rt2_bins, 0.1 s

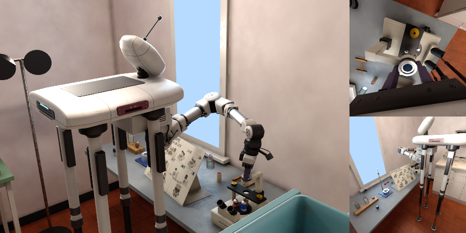R 484 -331 233, -6 11 -99, -86 -50 0, 45. Base. Camera -634 -1249 1026, 58 75 -33, 78 -62 -3

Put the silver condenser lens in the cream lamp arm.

0 128 128 128 128 128 128 120 128 128 128
